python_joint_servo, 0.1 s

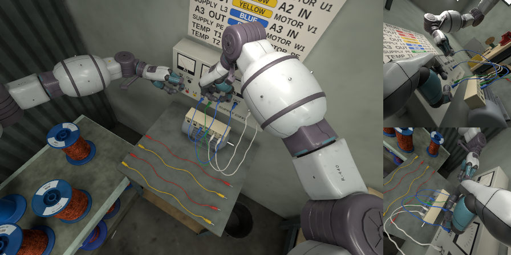R joints 112 23 -81 78 91 -85 -38, 795 -20 359, 14 -41 -90, 3 91 -41, 0, tips 24 44 133, 27 70 135, 9 55 83. L joints 86 50 -74 75 -14 50 78, 824 167 272, 28 -71 -65, -8 66 -75, 7, tips 24 -39 133, 26 -78 135, 8 -55 93. Torso joints 505. Base. Camera 336 -116 879, 49 20 -85, 49 -87 8
right.servo_j([1.947, 0.407, -1.414, 1.363, 1.588, -1.488, -0.659])
right.gripper.move(0.000)
right.move_thumb(0.024, 0.044, 0.133)
right.move_index(0.027, 0.070, 0.135)
right.move_middle(0.009, 0.055, 0.083)
left.servo_j([1.498, 0.868, -1.288, 1.317, -0.250, 0.875, 1.364])
left.gripper.move(0.007)
left.move_thumb(0.024, -0.039, 0.133)
left.move_index(0.026, -0.078, 0.135)
left.move_middle(0.008, -0.055, 0.093)
torso.move(0.505)
base.move(0.000, 0.000, 0.000)

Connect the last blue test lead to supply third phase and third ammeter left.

right.servo_j([1.943, 0.408, -1.415, 1.361, 1.586, -1.486, -0.663])
right.move_thumb(0.024, 0.046, 0.133)
right.move_index(0.027, 0.067, 0.133)
left.servo_j([1.491, 0.975, -1.326, 1.465, -0.268, 0.710, 1.449])
left.move_index(0.026, -0.079, 0.135)
